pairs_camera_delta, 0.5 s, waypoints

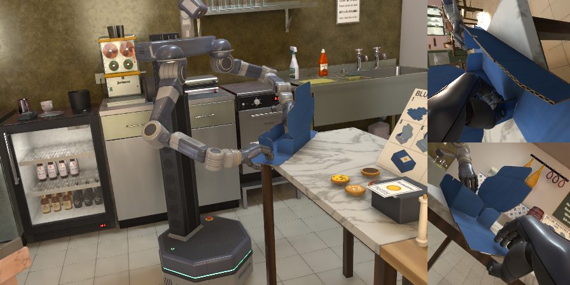R 196 79 1508, 67 55 51, 57 -81 13, 36, tips 15 21 124, 21 72 126, 4 72 126, -12 73 121, -28 75 109. L 397 -56 1776, 65 75 -15, 61 -39 69, 0, tips 15 -41 124, 22 -54 126, 5 -51 123, -12 -48 121, -27 -50 109. Base. Camera 1335, -8 -96 -28

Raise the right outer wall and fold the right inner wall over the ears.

R: position x=+5 y=-1 z=+8 rotation rx=-0.1 ry=-0.1 rz=+0.1 grip=+1 thumb thumb_x=+0 thumb_y=+0 thumb_z=+0 index index_x=+0 index_y=+0 index_z=+0 middle middle_x=+0 middle_y=+0 middle_z=+0 ring ring_x=+0 ring_y=+0 ring_z=+0 little little_x=+0 little_y=+0 little_z=+0 | L: position x=+0 y=+5 z=+3 rotation rx=+1.1 ry=-0.4 rz=+0.9 thumb thumb_x=+6 thumb_y=-36 thumb_z=-21 index index_x=-3 index_y=+26 index_z=-14 middle middle_x=+1 middle_y=+7 middle_z=-3 ring ring_x=+0 ring_y=+1 ring_z=+0 little little_x=+0 little_y=+0 little_z=+0
